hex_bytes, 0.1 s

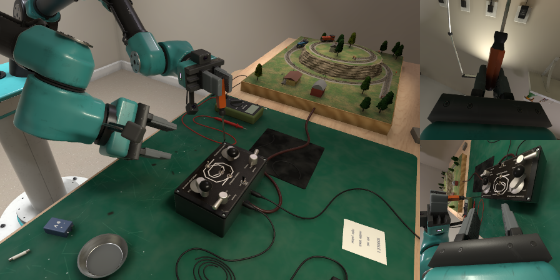R -73 316 418, 81 50 30, -13 66 -74, 44. L 36 257 546, 60 -2 -80, 80 -4 60, 17. Camera 465, 3 60 80, 100 -4 0

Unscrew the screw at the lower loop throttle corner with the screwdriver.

8007FF8018008008008757F97F97FE8E47F1826FFF
